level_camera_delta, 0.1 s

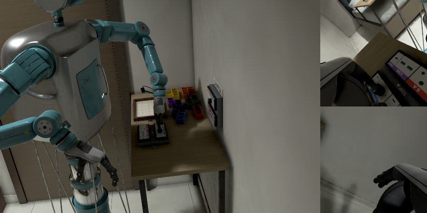R -243 605 795, 0 100 0, 98 0 -21, 96, tips 15 -12 123, 21 106 124, 4 106 125. L -68 772 1412, 0 100 5, -2 -5 100, 17, tips 15 -24 124, 16 -69 125, 6 -43 74. Base. Camera 841, -4 43 90, 100 8 0

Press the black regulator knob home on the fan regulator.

R501500501 L500508503501500500501t500500500i500500500m500500500 B500500500
